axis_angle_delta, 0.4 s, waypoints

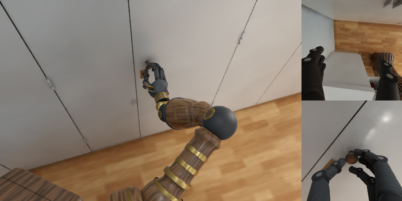R 672 -449 913, 100 1 0, 1 -68 73, 30, tips 0 -24 145, 23 14 146, 0 24 147, -23 -2 142. L 508 688 1045, 0 0 -100, 0 -100 0, 126, tips 0 76 145, 23 -74 147, 0 -74 147, -23 -74 147. Camera 6 -245 1865, 47 -14 -87, -29 -96 0

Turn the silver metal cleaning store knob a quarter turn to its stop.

right position: -0.7 0.1 -0.1; rotation: 0.52 0.25 -0.82 0.2; gripper: 7.1; thumb: 0.0 -2.4 0.0; index: 0.0 2.7 0.0; middle: 0.0 2.2 0.0; ring: 0.0 3.6 0.5
left position: -0.1 0.1 0.0; rotation: 0.01 0.09 1.00 0.1
